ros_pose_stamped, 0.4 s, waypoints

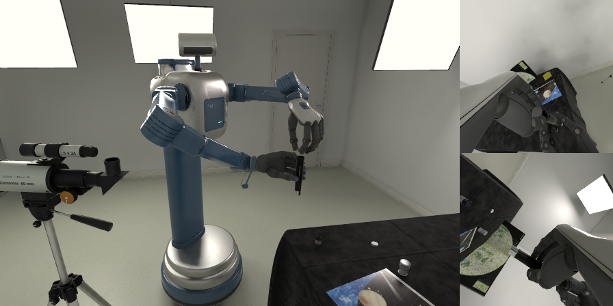R 753 -143 341, 97 -26 -1, 26 97 -1, 24, tips 22 41 177, 29 86 178, 6 87 178, -17 88 173, -39 84 155. L 755 -153 470, 0 0 -100, -90 43 0, 27, tips 21 -40 176, 29 -86 178, 6 -90 178, -17 -82 173, -39 -85 155. Camera 1096 -1064 765, -58 75 -32, 80 60 -1
right_pose: {position: {x: 0.7535, y: -0.1430, z: 0.3410}, orientation: {x: 0.090, y: 0.706, z: -0.096, w: 0.696}}
right_gripper: {position: 0.0242}
right_thumb: {thumb_x: 0.0216, thumb_y: 0.0410, thumb_z: 0.1768}
right_index: {index_x: 0.0293, index_y: 0.0858, index_z: 0.1784}
right_middle: {middle_x: 0.0063, middle_y: 0.0871, middle_z: 0.1780}
right_ring: {ring_x: -0.0174, ring_y: 0.0879, ring_z: 0.1730}
right_little: {little_x: -0.0393, little_y: 0.0835, little_z: 0.1549}
left_pose: {position: {x: 0.7546, y: -0.1528, z: 0.4702}, orientation: {x: 0.535, y: -0.845, z: -0.002, w: 0.000}}
left_gripper: {position: 0.0265}
left_thumb: {thumb_x: 0.0215, thumb_y: -0.0399, thumb_z: 0.1765}
left_index: {index_x: 0.0295, index_y: -0.0857, index_z: 0.1780}
left_middle: {middle_x: 0.0055, middle_y: -0.0897, middle_z: 0.1779}
left_ring: {ring_x: -0.0174, ring_y: -0.0824, ring_z: 0.1726}
left_little: {little_x: -0.0391, little_y: -0.0852, little_z: 0.1552}

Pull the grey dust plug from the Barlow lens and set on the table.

right_pose: {position: {x: 0.7510, y: -0.1499, z: 0.3456}, orientation: {x: 0.088, y: 0.707, z: -0.095, w: 0.696}}
right_gripper: {position: 0.0086}
right_thumb: {thumb_x: 0.0214, thumb_y: 0.0506, thumb_z: 0.1747}
right_index: {index_x: 0.0290, index_y: 0.0808, index_z: 0.1770}
right_middle: {middle_x: 0.0065, middle_y: 0.0836, middle_z: 0.1767}
right_ring: {ring_x: -0.0180, ring_y: 0.0864, ring_z: 0.1727}
right_little: {little_x: -0.0391, little_y: 0.0844, little_z: 0.1549}
left_pose: {position: {x: 0.7792, y: -0.0909, z: 0.4734}, orientation: {x: 0.536, y: -0.844, z: -0.002, w: 0.000}}
left_gripper: {position: 0.0126}
left_thumb: {thumb_x: 0.0215, thumb_y: -0.0448, thumb_z: 0.1755}
left_index: {index_x: 0.0299, index_y: -0.0825, index_z: 0.1772}
left_middle: {middle_x: 0.0057, middle_y: -0.0879, middle_z: 0.1773}
left_ring: {ring_x: -0.0174, ring_y: -0.0821, ring_z: 0.1726}
left_little: {little_x: -0.0391, little_y: -0.0850, little_z: 0.1552}
